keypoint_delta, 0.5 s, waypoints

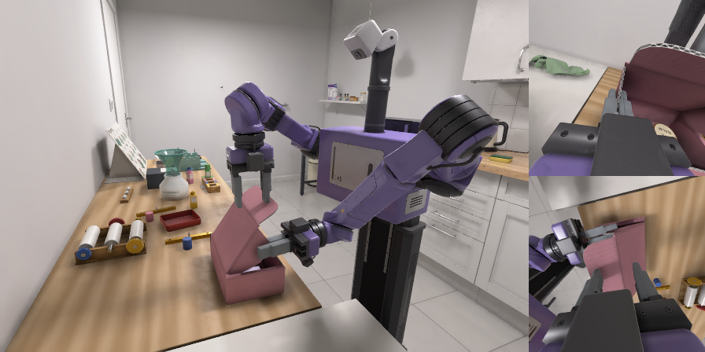R -25 234 612, 5 100 2, -94 5 -34, 55. L -3 333 558, -90 7 -42, -43 -6 90, 7. Base. Camera 447, 0 28 96, 100 -1 0

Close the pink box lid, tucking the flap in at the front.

R504544501505500501497500498 L499498500502501496499500504 B500500500
